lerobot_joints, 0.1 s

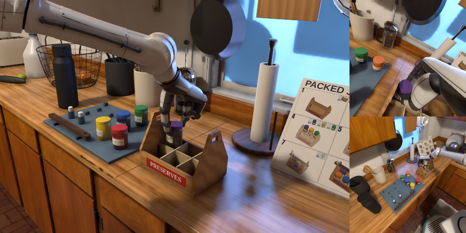R joints 5 30 80 20 50 -53, 778 48 121, -4 17 -98, 95 31 1, 27, tips 21 34 176, 21 100 178, 9 64 89, -14 61 80, -31 59 72. Torso joints 503. Base. Camera 392 -695 495, 42 82 -38, 89 -45 2
{"j1.pos": 5.4, "j2.pos": 29.6, "j3.pos": 79.6, "j4.pos": 20.2, "j5.pos": 49.7, "j6.pos": -52.5, "grip.pos": 20, "thumb_x.pos": 20.5, "thumb_y.pos": 33.7, "thumb_z.pos": 176.2, "index_x.pos": 20.9, "index_y.pos": 99.8, "index_z.pos": 177.8, "middle_x.pos": 8.9, "middle_y.pos": 64.3, "middle_z.pos": 88.6, "ring_x.pos": -14.2, "ring_y.pos": 61.1, "ring_z.pos": 79.7, "little_x.pos": -31.0, "little_y.pos": 59.2, "little_z.pos": 72.2, "t1.pos": 503.2, "forward.pos": 0.0, "left.pos": 0.0, "turn_left.pos": 0.0}

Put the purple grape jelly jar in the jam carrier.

{"j1.pos": 5.4, "j2.pos": 30.7, "j3.pos": 81.3, "j4.pos": 22.9, "j5.pos": 46.9, "j6.pos": -54.2, "grip.pos": 8, "thumb_x.pos": 22.4, "thumb_y.pos": 58.7, "thumb_z.pos": 169.4, "index_x.pos": 24.7, "index_y.pos": 74.4, "index_z.pos": 171.3, "middle_x.pos": 9.0, "middle_y.pos": 64.4, "middle_z.pos": 88.6, "ring_x.pos": -14.9, "ring_y.pos": 61.0, "ring_z.pos": 79.8, "little_x.pos": -30.3, "little_y.pos": 59.0, "little_z.pos": 72.7, "t1.pos": 503.3, "forward.pos": 0.0, "left.pos": 0.2, "turn_left.pos": 0.0}
